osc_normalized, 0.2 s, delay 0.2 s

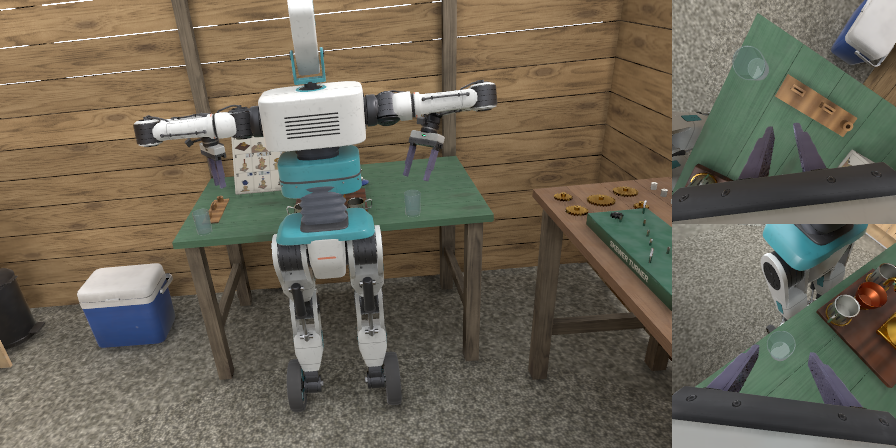R 217 -352 888, -35 35 -87, 72 69 -1, 87. L 310 429 895, 1 -1 -100, 77 63 0, 35. Base. Camera -1606 -115 1619, 89 4 -45, 0 -100 -10

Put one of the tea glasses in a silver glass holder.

[0.000, -0.004, -0.004, 0.003, 0.005, 0.005, -0.36, 0.000, 0.000, 0.000, 0.000, 0.000, 0.000, 0.46, 0.000, 0.000, 0.000]
